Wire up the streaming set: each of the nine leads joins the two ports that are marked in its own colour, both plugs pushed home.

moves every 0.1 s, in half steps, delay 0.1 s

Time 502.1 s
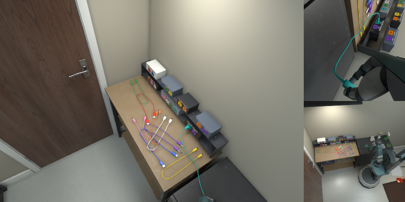C549 R581720282586550493503508600004t516533624i516560626m507545562e524601247

R474492493504500505500
R474478516508502514500
R480466542514506524500
R490460567520510535500t501512496
R498462584523514541500
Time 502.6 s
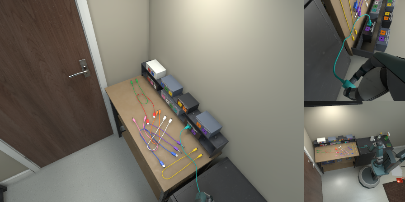C549 R575714289576565496507499600005t516532624i516559625m507545562e514594243

R496470593522516544500t501515495i502486495
R488478597522518546500t501518494i503484494
R474488595522522549500t502520493i504481492
R462502590520524551500t502522492i504479491
R450518581516526549500t503524490i503476489
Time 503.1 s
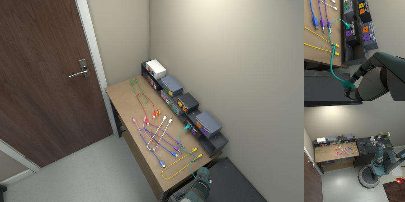C549 R569711314540592500529487595004t515533624i519559625m507545562e509594246

R440528569514524546500
R433540554511522540500t505524491
R429548542509520534500
R430556531507518531500
R434558523504514525500t507524491
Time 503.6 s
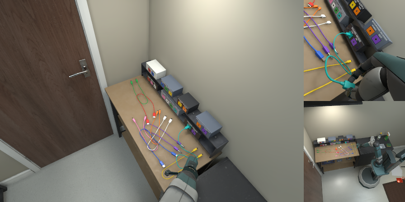C549 R551723327505600504552494585003t513534624i520559625m507545562e509599257

R443556515502510519500
R453554509501508514500
R467548504502504509500t507521493i500479491
R478540502501502504500t507513496i498486495
R487530500t506510497i496489496
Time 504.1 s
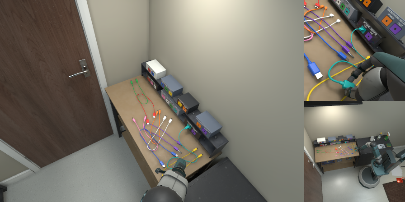C549 R540737329494600505557499582003t515534624i522559625m507545562e510606266

R493522501500500503500
Ri500490496
R500502500500500500500t500508498i501493498
Rt499503499i500497499
R500500500t499499500i500501500
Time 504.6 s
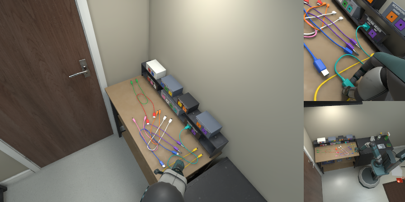C549 R539739329493600505558500582005t519532624i516560625m507545562e511608267

Rt499497500i500503500
Rt500495500i500505500
Rt498489500i500511500m500499505
Rt498492500i500508500m500499504
Rt498495500m500498508
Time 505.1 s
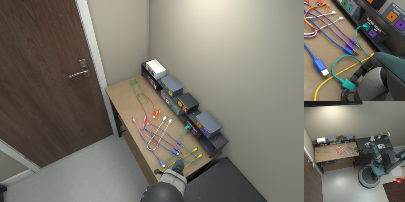C549 R539739329493600505558500582019t517523625i516570625m507544566e511608267

Rt498499500m499500506
Rm499500506
Rm500501504
hold
hold
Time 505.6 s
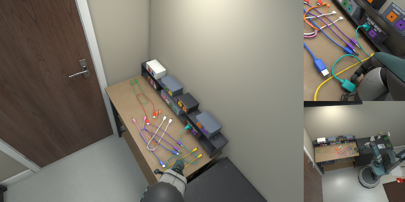C549 R539739329493600505558500582020t516522625i516571625m506543574e511608267

R500494500t499498500i499502500
R502486499t499494500i499506500
R502478499t500494500i500507500
R502468499t500495500
R502456499t500490500i500510500
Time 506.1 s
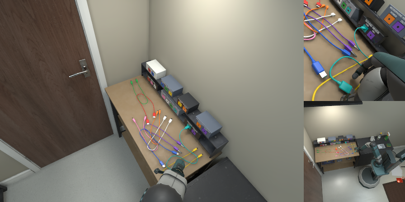C549 R539735329493600505558500582029t515516625i515578625m507544574e509605265

R502448499500502500500t500495500i500505500
R502444499t500485500i500514500
R502440499t500508500i500493500
R502442496t500513500i500488500
R507450489500502500500t500509499i500489500
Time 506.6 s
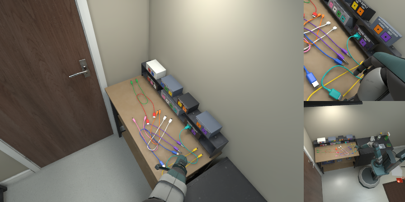C549 R540720328493600505558500581032t515514625i515579626m507544574e504596255

R520460476500508500500t500510499i500490500
R531472462500510500500t501504499i501494499
R533492455500512500500t500501500i500495500
R533510455500512500500t500502500i500498500
R531520462498510501500t500503500i500497500
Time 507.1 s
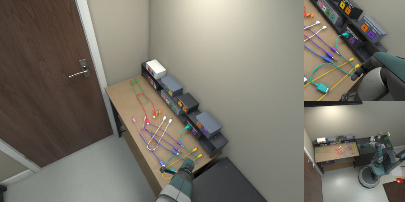C549 R547715319493600506566499576021t515521624i515570625m507544574e504593247

R526520469500508500500t501514497i502486496m500500498
R515512480500506500500t500503499i500496499m499500500
R505506491t501510498i501491498m500500498
Rt499495502i498508502m500500501
Ri499507502
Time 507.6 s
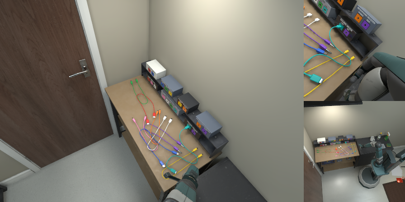C549 R550717315493600506569500573010t516529624i516564624m506544573e506593247

hold
hold
hold
R503500500t500499500
hold
R500500500
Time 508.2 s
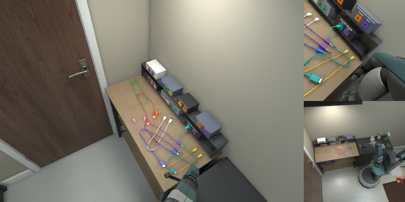C549 R550717315493600506569500573017t515525625i515569626m506544574e506593247

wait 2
R485482517499492498500
R471468534499486498500
R460478545497482497500
R456500551497480497500
R460518545499484498500
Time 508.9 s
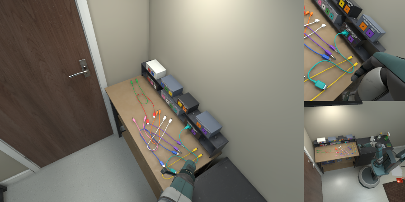C549 R543714323495600504559500581017t515524625i515569626m506544574e503593249

R466526538499488498500
R478530523499492498500
R487528513500496500500
R492516506
R497506503
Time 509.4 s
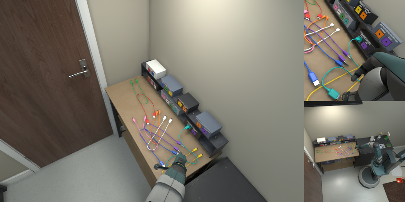C549 R538720329495600502553500584017t515524625i515569626m506544574e504597256

hold
hold
R497526500503498497500i500501500
R497552500506498495500
R497562500509500495500
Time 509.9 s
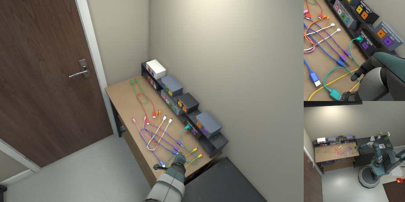C549 R538724329496600504553498585017t515524625i515569626m506544574e506600259

R497558500507500497500
R497550500505500496500
R498540501
R500528500502500499500
R500518500
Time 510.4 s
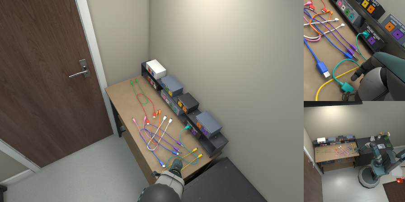C549 R537738329499600509552493585017t515524625i515570626m506544574e510607267

hold
R500502500
hold
Rt501506500i500494500
hold
Rt500506500i500494500
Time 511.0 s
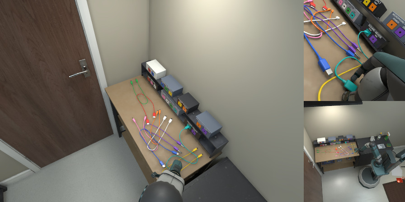C549 R537739329499600509552493585011t515528625i515565626m506544574e510608268

Rt500505500i500494500
Rt499505500i500494500
Rt500501499i500498499
Rt500506498i501494498
Rt501511496i502490496m500500497
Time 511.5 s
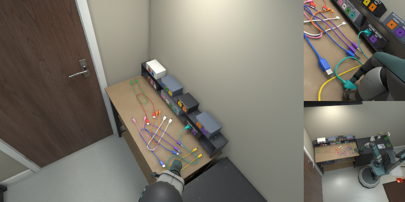C549 R537739329499600509552493585008t515530625i515562626m506544574e510608268

Rt501515496i502487496
Rm500500497
Rm500500497
Rt501512497m500500497
Rm500500497
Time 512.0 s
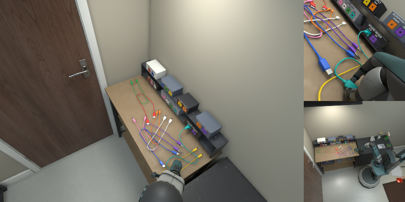C549 R537739329499600509552493585005t515533624i515561626m507544569e510608268

hold
Ri502486496m500500497
R500500500494496499500t501508497i502489496m500500497
R500500503485486497500t500507498i501491497m500500497
R498500504480476491500t500506498i501492497m500500497
R495500504482466481500t500505499i501493498m500501498
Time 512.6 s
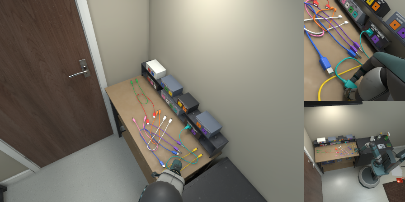C549 R537740329502600500544499590006t515532624i515561625m507544564e509608268

R495502504487460474500i501494498
R494502502490458472500t500504499m500500501
R493502503495460471500i501495499
R491504502496460470500m500499502
R494504502498460468500
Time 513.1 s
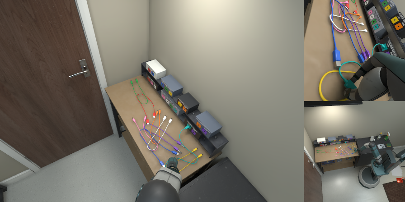C549 R537740330526596497511500599006t515531624i516561625m507544564e508608269

R494506502501462466500t500504499
R493506501502464465500i500496499m500500501
R493506501505466465500
R494508502508468462500
R495508504511470460500m500500501
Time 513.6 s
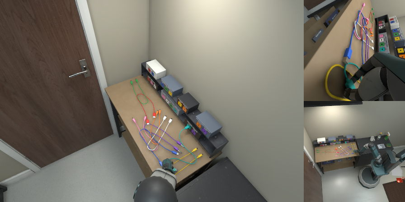C549 R537740331555582513477500597006t515531624i515560625m507544566e507611273

R495506504511472460500
R495506504509474460500
R498506504503474459500t501503500i501497499
R498504504497474458500m499500501
R498502504492474458500t500504499i500496499
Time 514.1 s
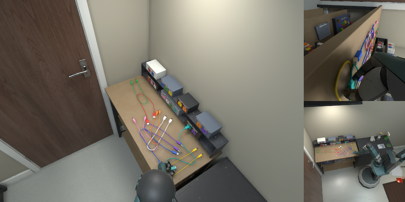C549 R536740333576555535454508588006t515531624i516560625m507544566e507619279

R498502504489474458500i500496499
R499502506492482468500t500505499
R500502503497492484500
hold
hold
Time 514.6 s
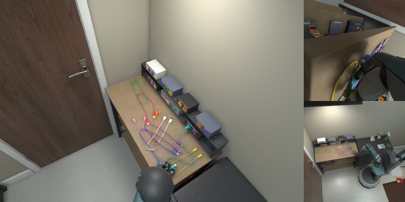C549 R536739334581536545444526579006t515531625i516560625m506544567e507621281

hold
Rt501511497i502490497
Rt501520493i503482493
Rt503526490i505476490m500501498
Rt503526490
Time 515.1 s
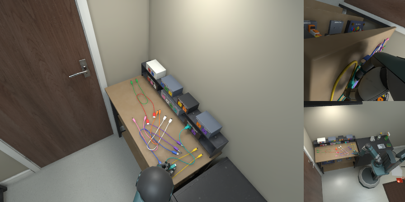C549 R536739334581536545444526579004t515533624i516559625m506544567e507621281

Ri505476489m500500497
Rm500500498
R503500500t503526490m500501498
R501486507500500500500
R498468517501500502500
R495458538504498505500
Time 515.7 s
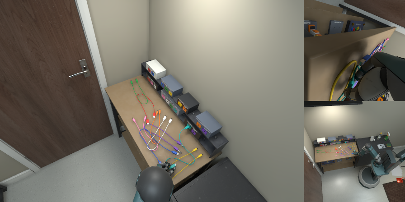C549 R536737336581536546444526579004t515533624i516558625m506545563e506619280

R489458560507498505500
R486466581508496507500
R481470598509496508500
R480476606510496510500
R481482610510496510500
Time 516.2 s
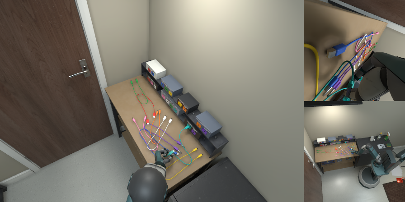C549 R532728356578538550441517579004t515533624i516558625m506545563e501617280

R484488613510496510500
R485492612510498510500
R488496612510498510500
R489498614509498511500
R495502612509500511500
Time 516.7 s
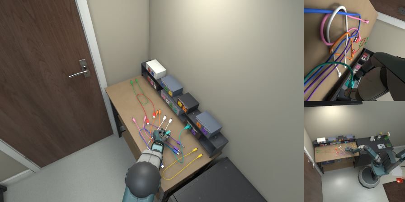C549 R529725387573540555438505579004t514533624i516558625m506545563e499629288

R501504610509500508500
R506508600508500507500
R513510587506502508500
R519510572505502506500
R522510556505502503500
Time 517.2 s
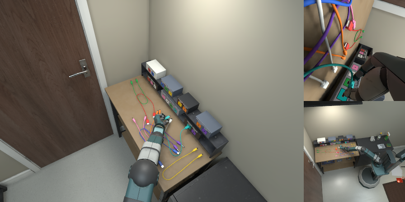C549 R532727414571542557440495580004t514533624i516558625m506545563e500649295

R524510540504502502500
R524510527501502502500
R514506514
hold
R500500500502500499500
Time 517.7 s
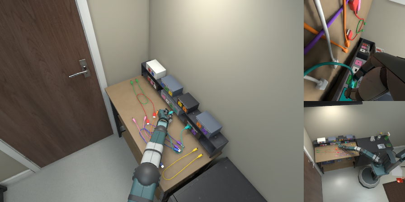C549 R537729422572542556441493581004t514533624i516558625m506545563e501659297

hold
hold
R503498503501502507500
R507496505500504513500
R508496507500506516500
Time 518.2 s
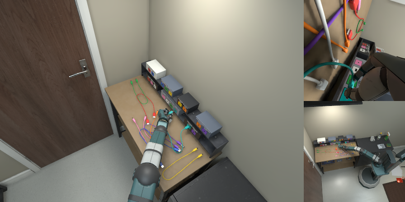C549 R538729422571544555443491581004t514533624i516558625m506545563e501660297

R508498507500506516500
R507498505499504511500
R507498505t505526490
R507500505500500500500
R507500505
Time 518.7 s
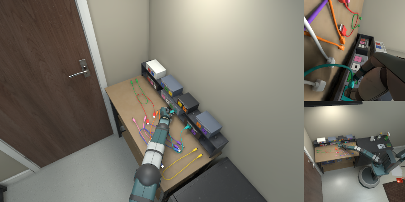C549 R540729424569551552447486584004t514533624i516558625m506545563e502662297

R505500503
R505498503
R508498504500500500500
R508498504
hold
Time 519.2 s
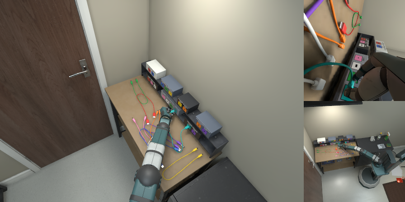C549 R541729424569551552447487584004t515532624i516558625m506545563e502664297

R508500504
hold
R500500500
hold
hold
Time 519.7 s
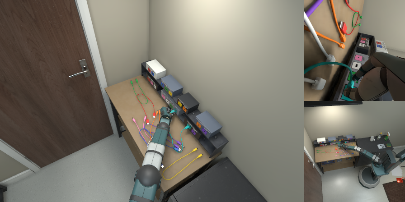C549 R541729424569551552447487584004t515532624i516558625m506545563e502664297

hold
hold
hold
Rt504529487i505474488
Rt504530487
R506498501
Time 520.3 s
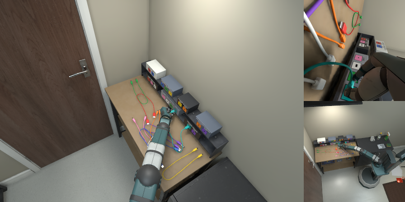C549 R541729424569551552447487584004t515533624i516558625m506545563e502664297

Ri505473487
R508500501
hold
R511500501
R511498501500502500500
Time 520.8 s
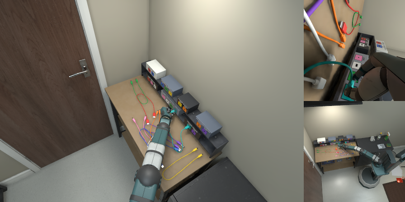C549 R541729424569551552447487584004t515533624i516559625m506545563e503664297

R513498503
hold
R513498503
R514498504
hold
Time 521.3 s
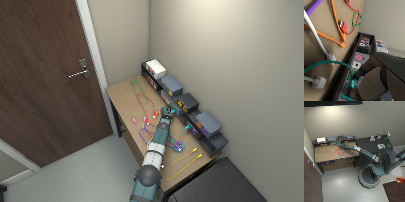C549 R541729424569551551447487584004t516534624i516559625m506545563e503664297

R515498506
hold
hold
Rt502530487i505471486
R515500506t504538480i507463478
R517500505t504539479i507462477
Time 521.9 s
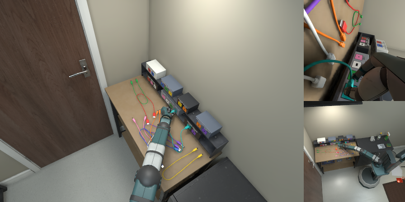C549 R541729424569551551447487584003t516534624i516559625m506545563e503665297

R518500506
R518500506t504539479
R521498506503502500500
hold
R521498506
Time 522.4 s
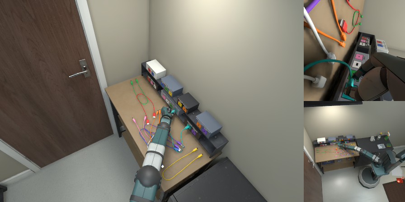C549 R542729425569551551448487584003t517535623i517559625m506545563e503666297

R521498506502502499500i507461476
R522498508
hold
R521498506
hold
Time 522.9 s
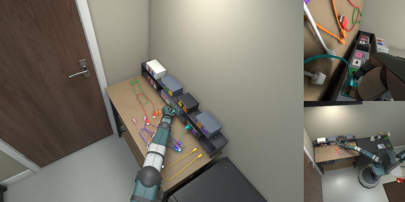C549 R543728425569551551448487584003t518535623i516559625m506545563e503667297

hold
R513500503
hold
hold
R507500499t503536481i507463478
R502500496t502533484i506466481
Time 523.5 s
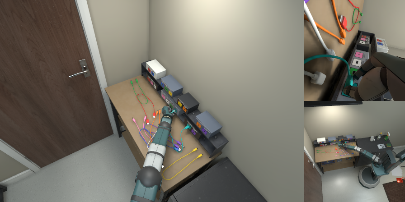C549 R543728425569551551448487584003t518535623i516559625m506545563e503666297

R498502494500500500500t502531486i506468484
R494502492t502529487i505469485
R490500490500498500500t502527488i505471486
R488498492i505472487
R492500496t503526489
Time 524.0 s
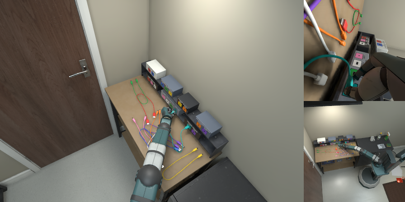C549 R541728423569551552447486584003t516534624i516560625m506545563e503662297

Ri505473488
Rt503525490i504473488
Ri505474488
R499498498
R487498493500498500500
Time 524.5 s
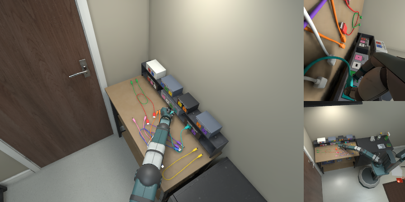C549 R541729423569551552447486584004t516534624i516559625m506545563e503661297

R470498488500496500500
R449500487497494503500
R434500492493492503500
R421500497491490505500
R408502504489490506500
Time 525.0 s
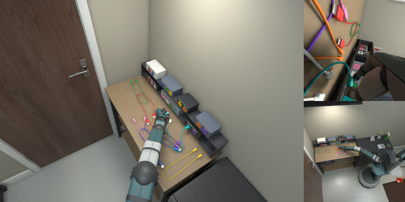C549 R526729421565554554442489581004t516534624i516559625m506545563e497653297

R402504512487488506500i505475489
R400506516485488507500
R403510519485490507500
R407512521485490507500
R418518520487490506500
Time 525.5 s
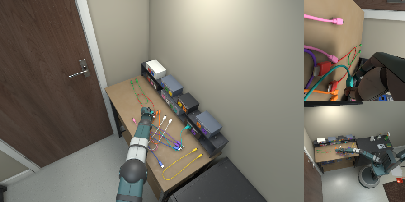C549 R502731424556564552435495576004t516534624i516559625m506545563e487656299

R430524518490492503500
R447528514493494503500
R463528512494496502500
R478526508
R490520503
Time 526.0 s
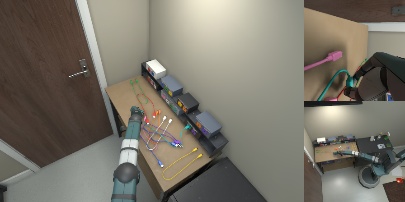C549 R487738428552570549431500573004t516534624i516559625m506545563e482671300

R497512500
R499502498500500500500t502520493i503481493
R500500500t501507498i501493498
Rt500499500i500501500
R500500500t501497500i500503500
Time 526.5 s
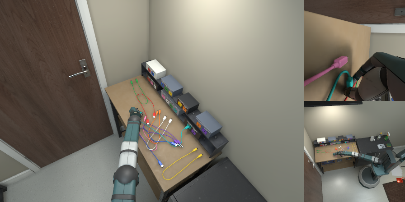C549 R486740428552570549431500572005t516533624i516560626m506545563e481673299

Rt501496500i500505500
Rt500490500i499512500m500498503
Rt500489500i500511500m500499504
Ri500506500m500499507
Rt500498500m500500506
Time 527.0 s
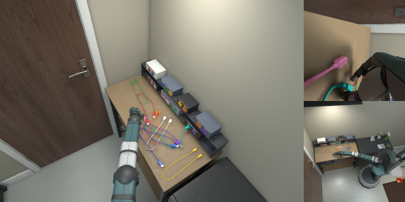C549 R486740428552570549431500572023t516521624i515572626m506544567e481673300

Rt500501500i500499500m500500506
Rt500502500m500499504
Rm500500502
Rm500500502
hold
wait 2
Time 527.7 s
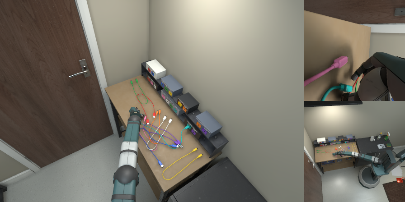C549 R486740428552570549431500572021t516522624i515572626m506543574e481673300

hold
R497500500
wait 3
R499494498t500499500i500502500
R497488497498500501500t500494500i500506500
R495480497i500506500
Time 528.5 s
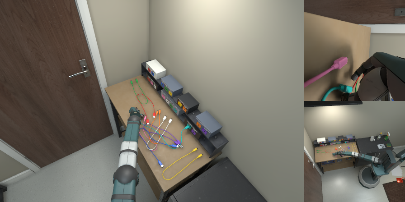C549 R486739428552570549431500572022t515521624i515573626m506543574e481670300

R493472495
R491460492499498498500t500490500i500510500
R490452490t500495500i500505500
R490448490500498500500t500485500i500515500
R490448490t500508500i500494500
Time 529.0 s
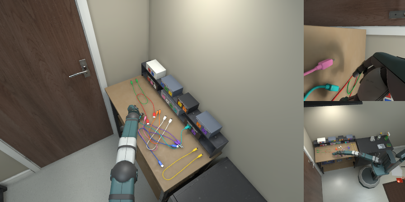C549 R484729426551570550430500572038t515511624i515584626m506543575e480656299

R487448487t500514500i500490500
R482450484500498500500t500512499i500492499
R468458480499496498500t500510499i500490499
R455468472497494500500t500501499i500495499m500500499
R449486469497494500500t501508498i501488498m500500497
